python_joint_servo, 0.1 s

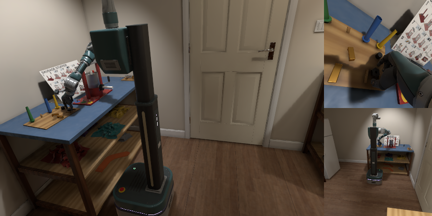R joints 80 22 -123 95 35 -68 119, 544 -48 790, 0 0 -100, 94 -33 0, 29, tips 15 16 124, 15 77 125, 7 43 74, -10 40 66, -21 39 59. Torso joints 738. Base. Camera -514 967 1349, 29 -86 -43, -96 -29 -7
arm.servo_j([1.400, 0.391, -2.143, 1.660, 0.618, -1.186, 2.080])
arm.gripper.move(0.029)
arm.move_thumb(0.015, 0.016, 0.124)
arm.move_index(0.015, 0.077, 0.125)
arm.move_middle(0.007, 0.043, 0.074)
arm.move_ring(-0.010, 0.040, 0.066)
arm.move_little(-0.021, 0.039, 0.059)
torso.move(0.738)
base.move(0.000, 0.000, 0.000)

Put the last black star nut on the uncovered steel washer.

arm.servo_j([1.397, 0.376, -2.167, 1.642, 0.612, -1.167, 2.102])
arm.gripper.move(0.028)
arm.move_index(0.016, 0.077, 0.125)
arm.move_middle(0.006, 0.043, 0.074)
arm.move_little(-0.021, 0.039, 0.060)
torso.move(0.739)
